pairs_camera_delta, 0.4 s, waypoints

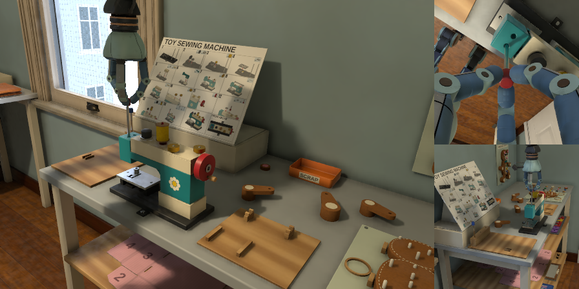R -209 -108 780, -6 93 37, 86 23 -46, 10, tips 0 -13 146, 11 6 146, -12 6 146. Base. Camera 435, 5 -93 -37

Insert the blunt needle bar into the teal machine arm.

position x=+1 y=+32 z=+14 grip=-10 thumb thumb_x=+0 thumb_y=+9 thumb_z=-5 index index_x=-13 index_y=-7 index_z=-8 middle middle_x=+13 middle_y=-7 middle_z=-8 | base forward=+0 left=+0 turn_left=+0.0
